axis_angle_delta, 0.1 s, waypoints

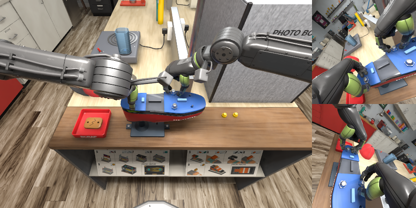R 476 -63 1008, 2 3 -100, 51 86 3, 24, tips 15 28 125, 24 66 125, 6 66 125, -10 41 65, -22 40 58. L 424 74 1009, 3 0 -100, -99 -11 -2, 24, tips 15 -27 124, 24 -67 125, 6 -66 125, -10 -40 66, -22 -39 59. Base. Head 0 50. Camera 100 -1 1387, 64 0 -77, 0 -100 0

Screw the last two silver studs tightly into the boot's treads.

right position: 0.1 0.0 -0.3; rotation: 0.00 0.00 1.00 39.6; gripper: 2.3; thumb: 0.0 0.0 -0.1; index: 0.0 0.0 0.0; middle: 0.0 0.0 0.0; ring: 0.0 -0.1 0.1; little: 0.1 -0.1 0.2
left position: 0.1 -0.1 -0.3; rotation: 0.02 0.00 1.00 40.4; gripper: 2.5; thumb: 0.0 0.0 0.0; index: 0.0 0.0 0.0; middle: 0.1 0.0 0.0; ring: 0.0 0.0 0.0; little: 0.1 0.0 -0.1
base: 0.0 0.0 0.0
head: 0.5 -0.2
